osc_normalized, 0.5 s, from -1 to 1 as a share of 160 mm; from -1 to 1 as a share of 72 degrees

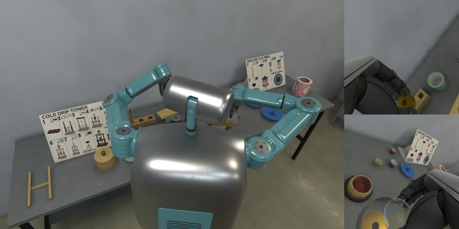R 481 -236 322, 1 0 -100, 92 -38 1, 51, tips 16 12 124, 21 77 126, 5 78 125. L 516 156 396, 0 -1 -100, -96 -27 0, 22, tips 15 -25 124, 21 -62 126, 4 -63 125. Base. Camera -477 26 1104, 75 6 -65, 9 -100 2

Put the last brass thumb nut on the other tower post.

[0.000, 0.000, 0.000, 0.000, 0.000, 0.000, 0.24, 0.000, 0.000, 0.000, 0.000, 0.000, 0.000, 0.000, 0.000, 0.000, 0.000, 0.000, 0.000, 0.000, 0.000, 0.000, 0.84, 0.000, 0.000, 0.000, 0.000, 0.000, 0.000, 0.000, 0.000, 0.000, -0.026, 0.040, 0.003]
